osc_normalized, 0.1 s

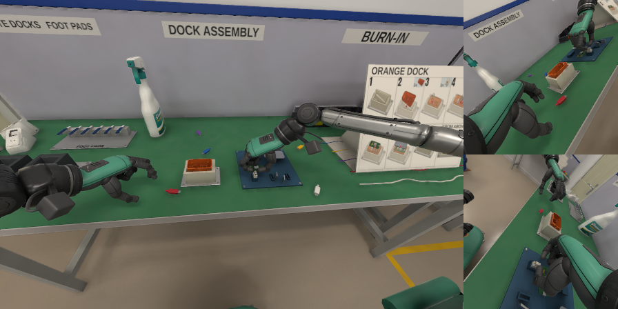R 457 -182 37, 1 4 -100, 24 97 4, 5, tips 18 32 106, 18 62 108, 6 43 74, -10 40 66, -21 39 60. L 450 137 59, 15 -31 -94, -77 56 -31, 52, tips 15 -13 124, 24 -80 125, 6 -81 125, -10 -40 66, -21 -39 59. Base. Head -14 33. Camera 144 -21 392, 74 -20 -64, -23 -97 3

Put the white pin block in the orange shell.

[0.000, 0.005, -0.007, 0.000, 0.000, 0.000, 0.89, 0.000, 0.000, 0.000, 0.000, 0.000, 0.000, 0.000, 0.000, 0.000, 0.000, 0.000, 0.000, 0.000, 0.000, 0.000, 0.000, 0.000, 0.000, 0.000, 0.000, 0.000, -0.09, 0.000, 0.000, 0.000, 0.000, 0.000, 0.000, 0.000, 0.000, 0.000, 0.000, 0.000, 0.000, 0.000, 0.000, 0.000, 0.000, 0.000, 0.000, 0.000, 0.000]
